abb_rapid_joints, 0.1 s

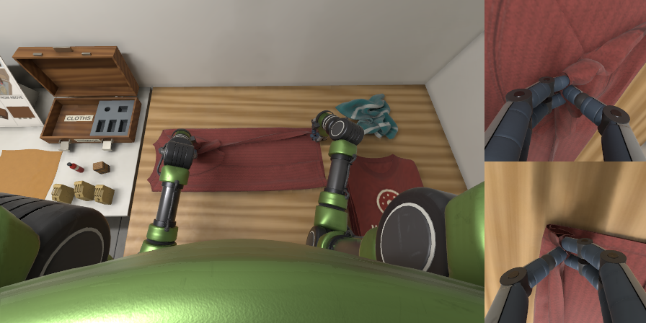R joints 16 -4 105 27 -56 142, 534 -299 34, 21 0 -98, -94 -26 -20, 0, tips 0 -6 145, 12 4 146, -12 5 147. L joints -9 -18 121 -21 -56 -149, 449 198 52, 20 0 -98, 94 28 19, 0, tips 0 6 145, 12 -3 147, -12 -5 146. Torso joints 646. Base. Head 0 68. Camera 89 0 827, 38 0 -93, 0 -100 0
T_ROB_R: MoveAbsJ [16.0,-4.3,105.1,26.9,-55.8,141.7], vmax, fine, tool0;
T_ROB_R: g_MoveTo 0.0;
T_ROB_R: Set_thumb [0.0,-6.3,144.7];
T_ROB_R: Set_index [11.5,4.1,146.0];
T_ROB_R: Set_middle [-11.5,4.9,146.7];
T_ROB_L: MoveAbsJ [-9.4,-18.3,120.8,-21.4,-55.6,-148.9], vmax, fine, tool0;
T_ROB_L: g_MoveTo 0.0;
T_ROB_L: Set_thumb [0.0,5.6,144.6];
T_ROB_L: Set_index [11.5,-3.5,146.6];
T_ROB_L: Set_middle [-11.5,-4.9,146.4];
Set_torso [646.3];
Set_base [0.0,0.0,0.0];
Set_head [-0.1,67.9];

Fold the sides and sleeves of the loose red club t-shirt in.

T_ROB_R: MoveAbsJ [16.2,-5.0,104.9,27.4,-55.2,141.0], vmax, fine, tool0;
T_ROB_R: Set_thumb [0.0,21.4,126.8];
T_ROB_R: Set_index [11.5,-17.1,133.7];
T_ROB_R: Set_middle [-11.5,-18.6,133.4];
T_ROB_L: MoveAbsJ [-9.9,-20.2,120.1,-21.8,-54.0,-148.7], vmax, fine, tool0;
T_ROB_L: Set_thumb [0.0,-21.5,126.7];
T_ROB_L: Set_index [11.5,19.8,133.1];
T_ROB_L: Set_middle [-11.5,17.6,133.8];
Set_base [0.2,-0.1,0.0];
